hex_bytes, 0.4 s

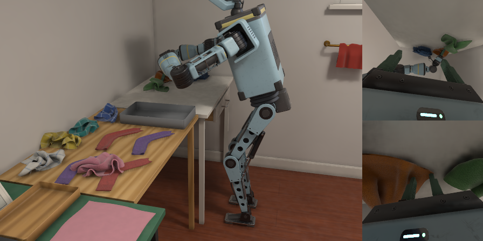R -156 687 2666, -36 93 4, -12 -1 -99, 33. L -43 516 2205, 22 59 78, -96 -1 27, 101. Base. Camera 1489, -1 36 93, 100 2 0

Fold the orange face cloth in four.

7F97FF804806801801ABF800800800800800800156800800800
